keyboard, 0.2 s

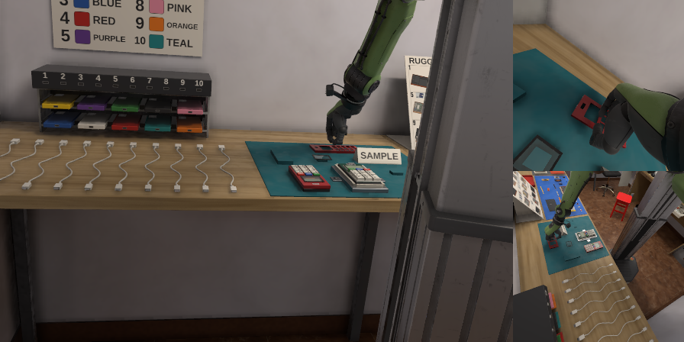R 238 334 1296, -1 100 -5, -17 5 98, 6, tips 17 32 107, 18 63 108, 6 43 74, -10 40 66. Base. Camera 355, 2 31 95, 100 -7 0

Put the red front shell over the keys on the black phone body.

> f11 i1 j1 x1
